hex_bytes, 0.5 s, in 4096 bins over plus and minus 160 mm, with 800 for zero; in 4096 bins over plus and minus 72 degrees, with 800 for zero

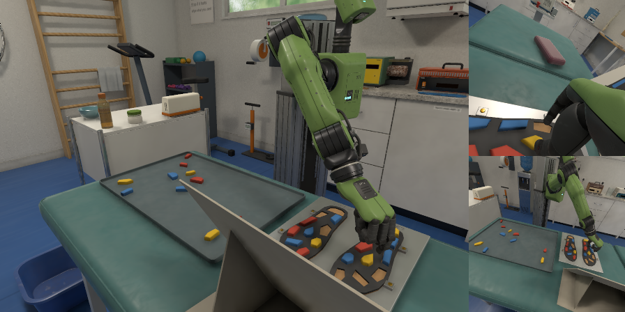R 278 383 484, 9 100 -1, 39 -5 -92, 13, tips 15 26 124, 15 67 125, 7 42 71, -10 40 64. Base. Camera 452, -1 36 93, 100 2 0

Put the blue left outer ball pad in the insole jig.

7FF8087DA7F98057F2DA3800800800800800800801805810800800800800800800
